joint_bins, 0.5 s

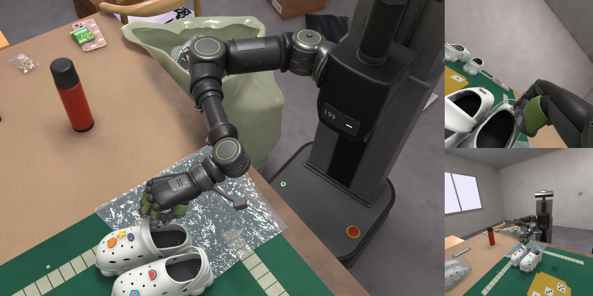R joints 94 46 89 103 23 80 -88, 636 -133 128, 53 -14 -83, 74 -40 54, 0, tips 23 46 76, 21 53 110, 6 50 71, -12 46 64, -27 44 58. Torso joints 485. Camera 878 260 982, -46 -39 -80, -65 76 1

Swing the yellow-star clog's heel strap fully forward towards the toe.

123 122 141 92 161 110 101 0 128 128 128 128 128 128 128 128 128 128 128 128 128 128 128 128
